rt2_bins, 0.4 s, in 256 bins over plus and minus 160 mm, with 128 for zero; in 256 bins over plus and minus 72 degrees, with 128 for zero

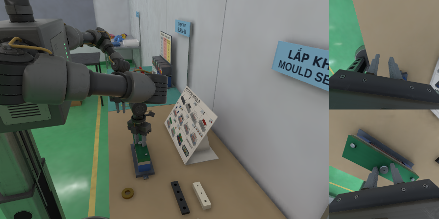R 383 89 109, 0 0 -100, 69 -73 0, 34. L 318 400 142, 0 0 -100, 93 -36 0, 26. Base. Camera 274 -735 728, 25 85 -46, 96 -28 0

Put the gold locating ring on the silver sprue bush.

0 124 121 141 128 128 128 177 128 128 128 128 128 128 194 128 128 128
